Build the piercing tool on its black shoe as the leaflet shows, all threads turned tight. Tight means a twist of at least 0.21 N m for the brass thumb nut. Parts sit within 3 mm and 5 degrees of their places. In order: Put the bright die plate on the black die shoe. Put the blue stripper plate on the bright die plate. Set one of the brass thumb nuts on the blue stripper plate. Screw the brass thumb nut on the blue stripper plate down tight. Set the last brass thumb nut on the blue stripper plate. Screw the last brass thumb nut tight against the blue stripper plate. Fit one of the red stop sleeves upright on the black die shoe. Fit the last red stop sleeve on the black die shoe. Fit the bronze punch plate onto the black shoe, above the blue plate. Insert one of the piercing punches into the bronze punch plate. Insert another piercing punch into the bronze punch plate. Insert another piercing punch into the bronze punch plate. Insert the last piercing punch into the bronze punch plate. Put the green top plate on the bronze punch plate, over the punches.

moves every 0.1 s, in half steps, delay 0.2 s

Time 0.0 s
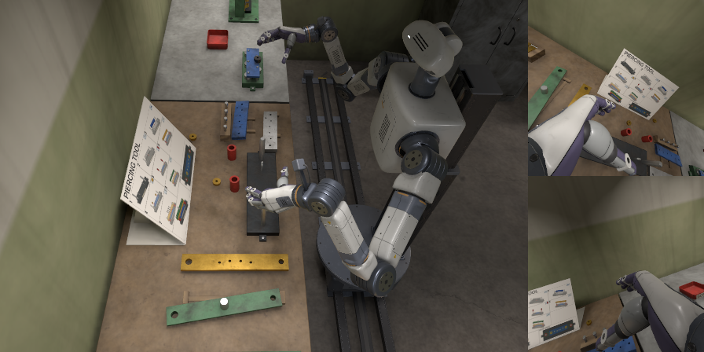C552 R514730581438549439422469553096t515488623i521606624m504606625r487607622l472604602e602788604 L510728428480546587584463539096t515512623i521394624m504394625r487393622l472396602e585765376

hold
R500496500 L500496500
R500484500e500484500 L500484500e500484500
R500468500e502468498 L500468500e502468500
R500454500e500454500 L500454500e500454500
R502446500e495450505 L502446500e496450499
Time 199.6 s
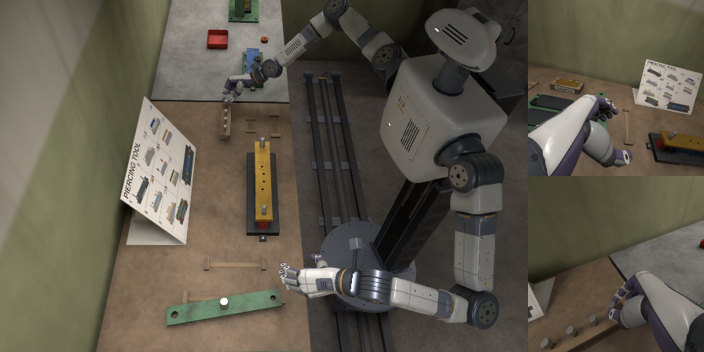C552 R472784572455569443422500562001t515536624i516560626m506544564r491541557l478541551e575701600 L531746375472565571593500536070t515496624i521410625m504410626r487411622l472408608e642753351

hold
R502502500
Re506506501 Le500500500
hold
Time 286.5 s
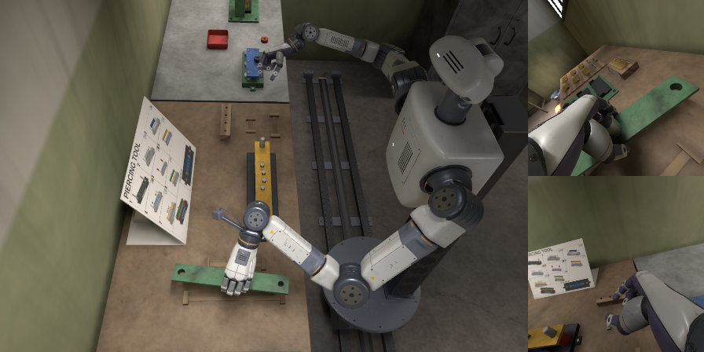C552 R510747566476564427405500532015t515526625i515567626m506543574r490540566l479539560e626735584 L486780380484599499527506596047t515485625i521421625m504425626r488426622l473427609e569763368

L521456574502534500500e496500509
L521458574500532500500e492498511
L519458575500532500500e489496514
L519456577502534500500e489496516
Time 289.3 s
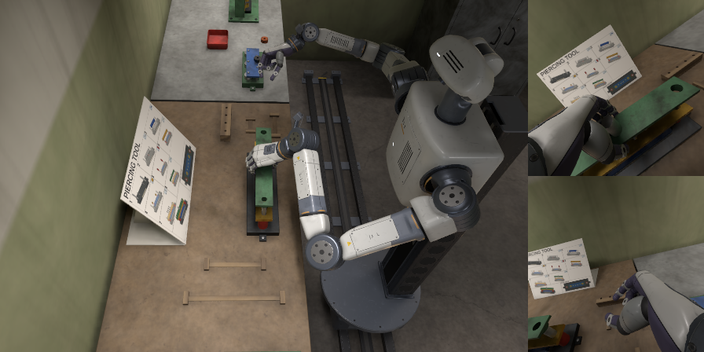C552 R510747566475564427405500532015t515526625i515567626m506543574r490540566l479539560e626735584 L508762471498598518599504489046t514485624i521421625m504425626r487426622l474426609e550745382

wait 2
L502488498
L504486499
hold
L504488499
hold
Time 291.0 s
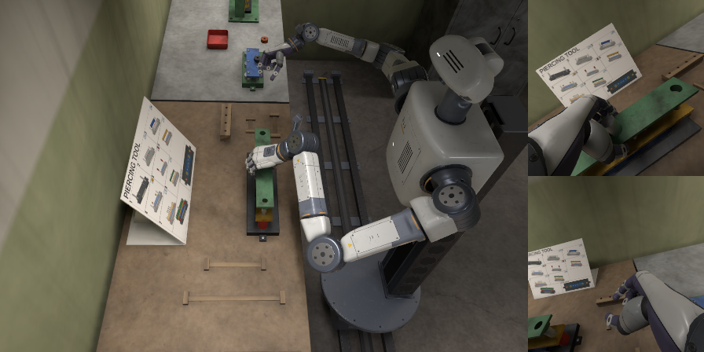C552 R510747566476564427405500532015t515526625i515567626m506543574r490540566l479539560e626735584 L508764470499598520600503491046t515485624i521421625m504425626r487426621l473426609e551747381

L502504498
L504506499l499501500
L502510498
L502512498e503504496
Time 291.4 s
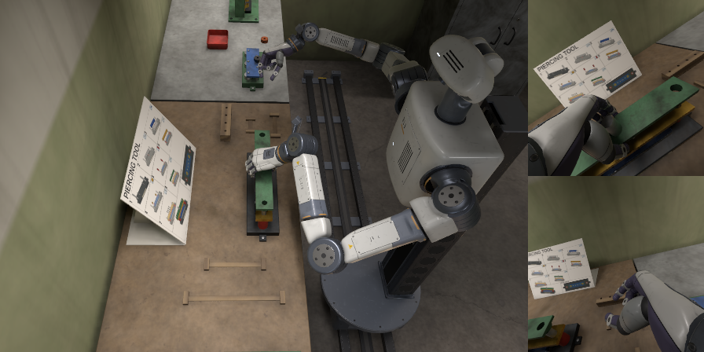C552 R510747566476564427405500532015t515526625i515567626m506543574r490540566l479539560e626735584 L508766470498598520599504491046t515485624i521421625m504426626r487426621l473426609e552748381

L502516498e505506495
L500516498e505506497
L500514498e505506497
L500510498e502504498
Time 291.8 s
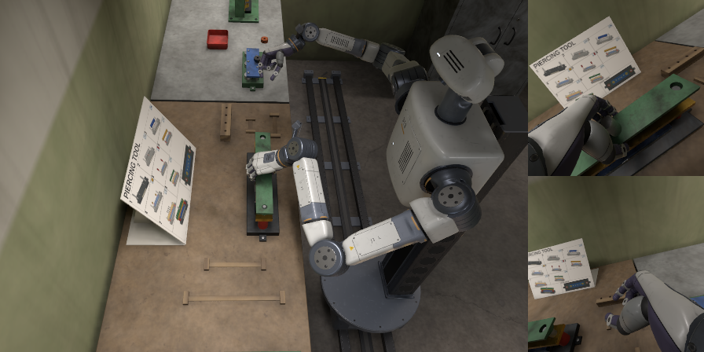C552 R511747566475564427405500532015t515526625i515567626m506543574r490540566l479539560e626735584 L509771470499598520599503490045t515484624i521422625m504427625r487427621l472426609e553749380

L500506498e502502498
hold
L500498500
L500498500
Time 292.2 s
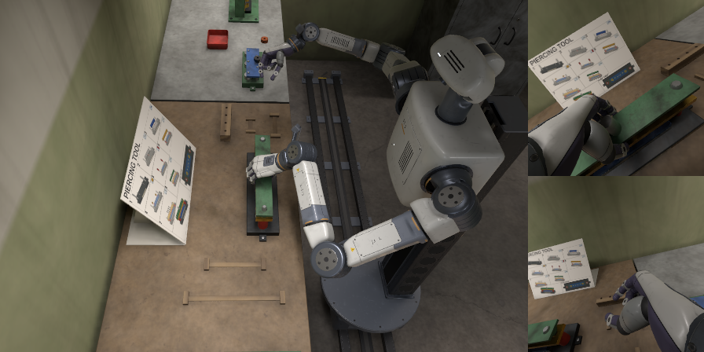C552 R511747566475564427405500532015t515526625i515567626m506543574r490540566l479539560e626735584 L509774470499598520599503490043t515483624i521422625m504428625r487427621l472426609e554751380

hold
Lm500505498l501502500
L500496500t502473494i500514498
Lt501488498i500507499m500502499r500501500l500501500
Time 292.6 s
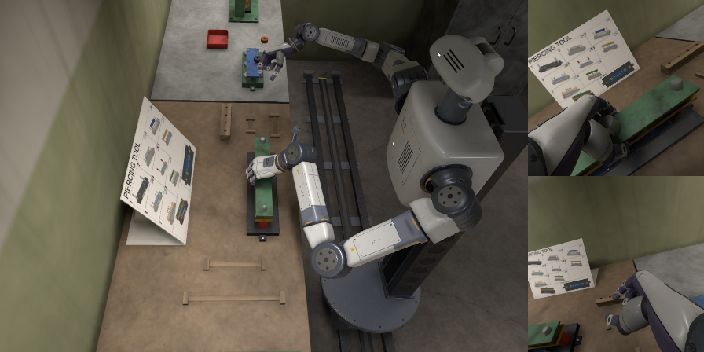C552 R511747566475564427405500532015t515526625i515567626m506543574r490540566l479539560e626735584 L509776470499598520599503491043t515484624i521422625m504428625r487428621l472426609e555751380

Lt500501500i500499500m500499500r500499500l500499500
Lt500502500i500497500m500497501r500497500l500497500
Lt500504500i500495500m500495501r500495500l500495500
Lt500511500i500488500m500486500r500489501l500485500
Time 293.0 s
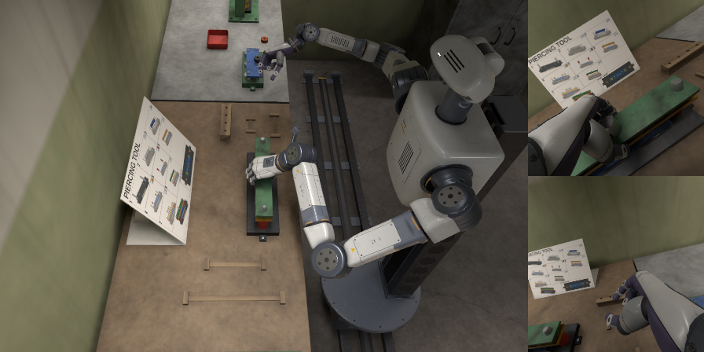C552 R511747566475564427405500532015t515526625i515567626m506543574r490540566l479539560e626735584 L508776470498598520599504491047t515486624i521421625m504427625r487427621l473425609e555751380

Lt500512499m501484499r501486501l500488500
Lt500508500i500495500r500487500
Lt500501500m500496500r500494499l500497499
L500498500m500501501
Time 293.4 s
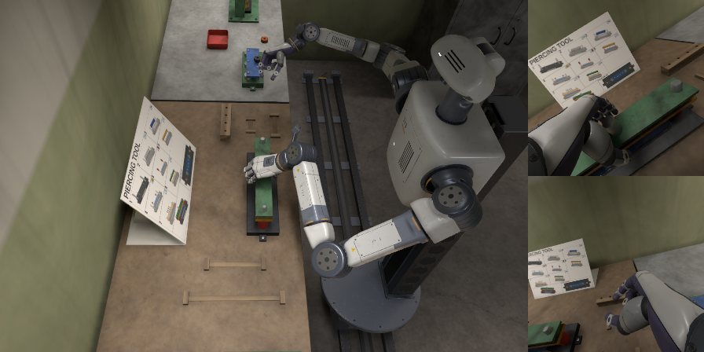C552 R511747566475564427405500532015t515526625i515567626m506543574r490540566l479539560e626735584 L509775470498598520599504491072t515497624i521409626m504411625r488414622l473411609e555751380

L500490500t500498500
L500470500
L500452498t500499500m500501500e483476505
L500434500e476468505
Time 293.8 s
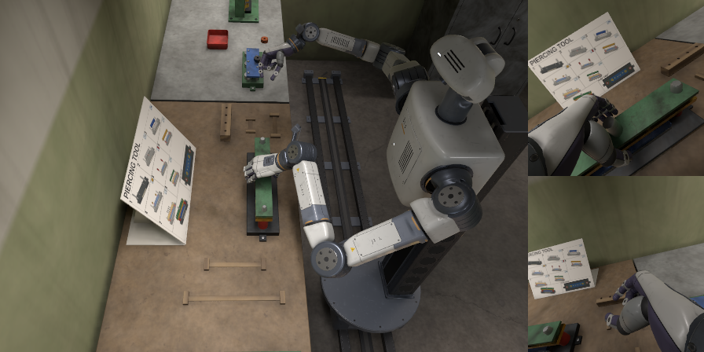C552 R511747566475564427405500532015t515526625i515567626m506543574r490540566l479539560e626735584 L509772470498598520599504491071t515496624i521410626m504410626r487410621l473409609e554750380

L500424500e475464511
L500432500e479468512
L500452500
L500476500
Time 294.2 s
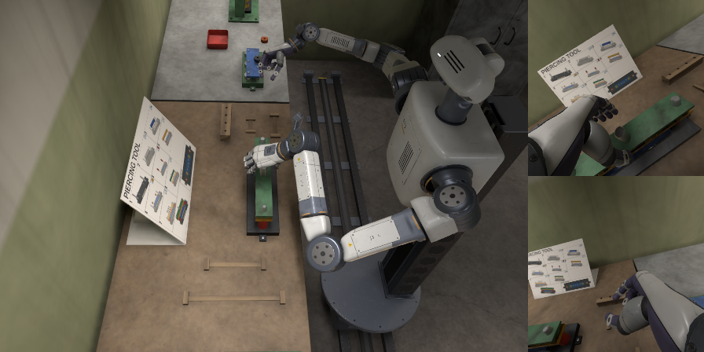C552 R511747566475564427405500532015t515526625i515567626m506543574r490540566l479539560e626735584 L509760470498598520599504491070t515496624i521410626m504411626r487410621l473409609e550745381

L500492500
hold
hold
L500500500
hold
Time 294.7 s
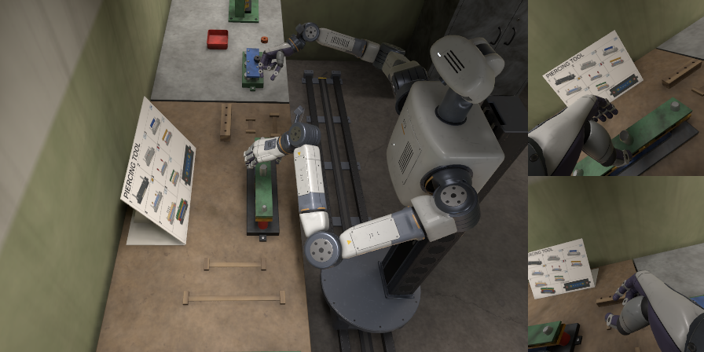C552 R511747566475564427405500532015t515526625i515567626m506543574r490540566l479539560e626735584 L509755470498598520599504491070t515496624i521410626m504411626r487410621l473409609e548742382

L498502500
hold
L498502500
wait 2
L505496497
L512488492
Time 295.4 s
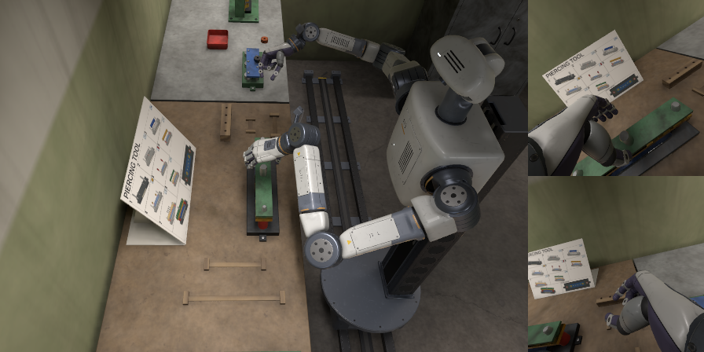C552 R511747566475564427405500532015t515526625i515567626m506543574r490540566l479539560e626735584 L508756470498598520599504491070t515496624i521410626m504411626r487410621l473409609e548742382

L524476483e497488485
L536466475e490468469
L550462463e492468462
L562464456e499482463
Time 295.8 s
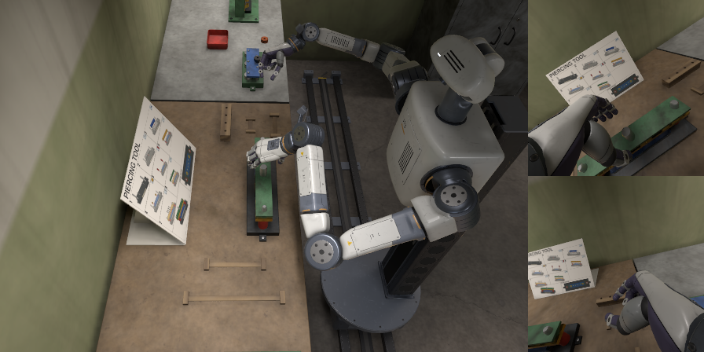C552 R511747566475564427405500532015t515526625i515567626m506543574r490540566l479539560e626735584 L512752468498598520599504491070t515496624i521410626m504411626r487410621l473409609e548741381

L574472448e510498463
L579478445e509488455
L579484445e503468444
L572488449e500450443
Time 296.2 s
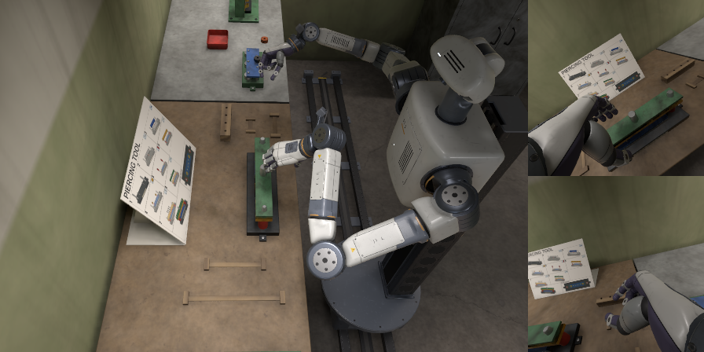C552 R511747566475564427405500532015t515526625i515567626m506543574r490540566l479539560e626735584 L527745457498598520599504491070t515496624i521410626m504411626r487410621l473409609e549737370

L550492463e499456455
L529496479e501472476
L514500493e500488492
L505500497
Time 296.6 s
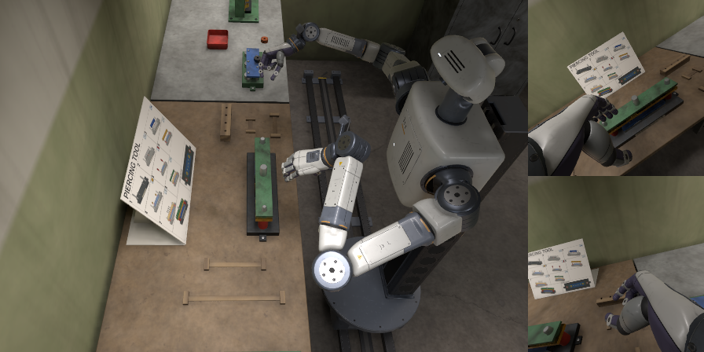C552 R511746566475564427405500532015t515526625i515567626m506543574r490540566l479539560e626735584 L538743449498598520599504491070t515496624i521410626m504411626r487410621l473409609e549730362

hold
hold
hold
hold
L500500502
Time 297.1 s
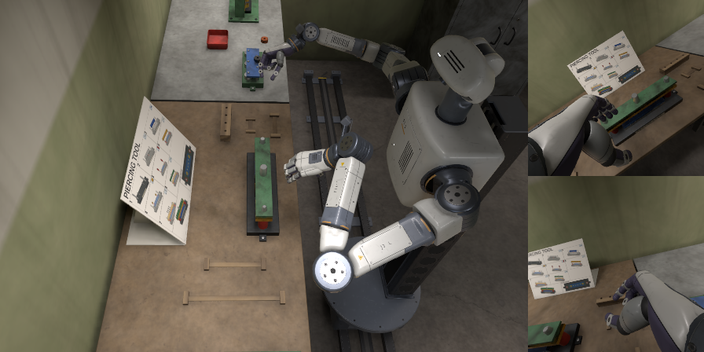C552 R511747566475564427405500532015t515526625i515567626m506543574r490540566l479539560e626735584 L539743448498598520599504491070t515496624i521410626m504411626r487410621l473409609e549728360

hold
hold
hold
hold
hold
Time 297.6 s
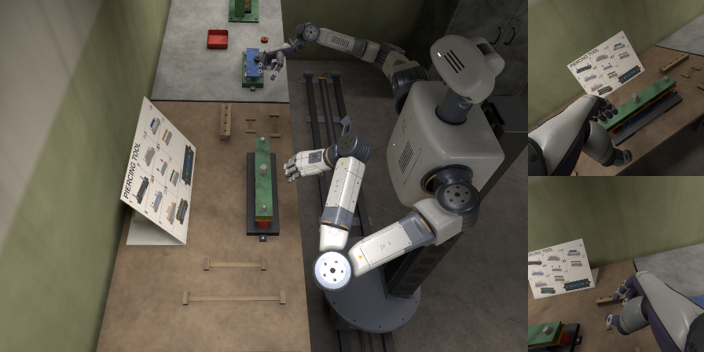C552 R511747566475564427405500532015t515526625i515567626m506543574r490540566l479539560e626735584 L539743449498598520599504491070t515496624i521410626m504411626r487410621l473409609e549728361

hold
hold
hold
hold
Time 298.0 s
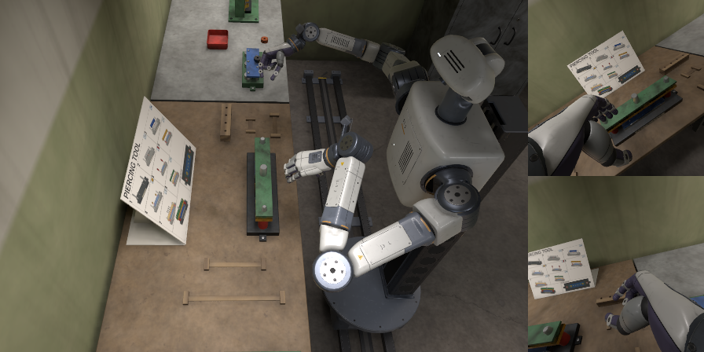C552 R511747566475564427405500532015t515526625i515567626m506543574r490540566l479539560e626735584 L539743449498598520599504491070t515496624i521410626m504411626r487410621l473409609e549728361

done
